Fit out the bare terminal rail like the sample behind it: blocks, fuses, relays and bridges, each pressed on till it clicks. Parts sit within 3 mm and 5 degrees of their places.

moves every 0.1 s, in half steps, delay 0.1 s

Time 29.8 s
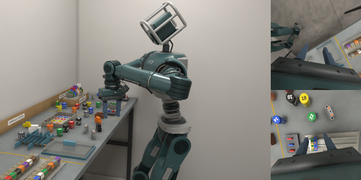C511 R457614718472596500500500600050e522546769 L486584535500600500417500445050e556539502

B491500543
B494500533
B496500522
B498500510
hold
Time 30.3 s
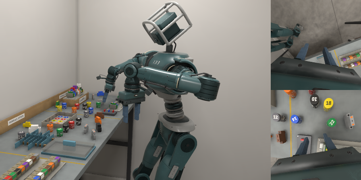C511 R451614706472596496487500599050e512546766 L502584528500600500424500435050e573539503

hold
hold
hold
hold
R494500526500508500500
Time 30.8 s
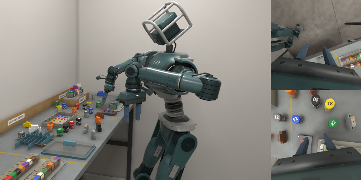C511 R451614705472596496487500599050e512546766 L503584528500600500424500435050e573539503

R489500557500520500500
R482500589500530500500
R477500609500536500500
R475500620500540500500e549516504
R475500620500540500500e538516502
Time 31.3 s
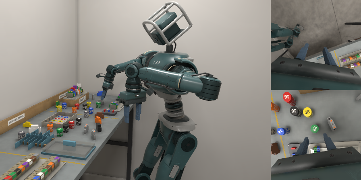C511 R446614728472596503513500599050e523549767 L503584528500600500424500435050e573539503

R475500620500542500500e526508502
R475500620500542500500e513502501
R474500619500540500500e503500500
R475500618502540499500e494504499
R476500619502540499500
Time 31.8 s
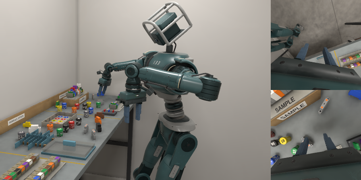C511 R440614756475596512545501589050e527550768 L503584528500600500424500435050e573540503

R475500620500540500500
R475502618500540500500
R475500618501540502500
R475500620503542500500
R476500615502540499500
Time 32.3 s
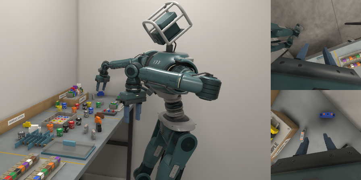C511 R435614788481596520574501567050e519548767 L503584528500600500424500435050e573539503

R480500593500532500500
R486500564501522502500
R493500535
hold
R498500501502500499500
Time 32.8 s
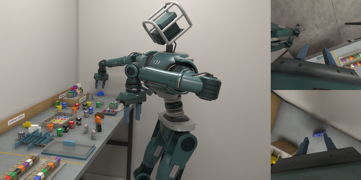C511 R431614806486596523586501550050e506544764 L503584528500600500424500435050e573539503

hold
hold
R506510513
R510520525
R509526523
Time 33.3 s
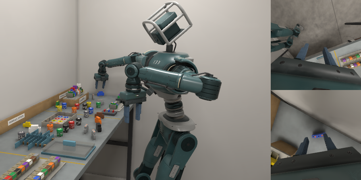C511 R432615807487596524587500550050e506544764 L503584528500600500424500435050e573539503

R503528508
R500530500
R500530500
R500520500
hold
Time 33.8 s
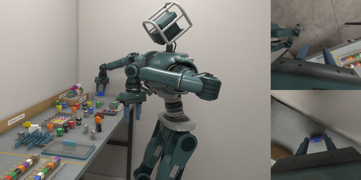C511 R433623809486596524586500550050e503545763 L503584528500600500424500435050e573539503

R500500500
hold
R500500500500500500472
R500500500
hold
hold
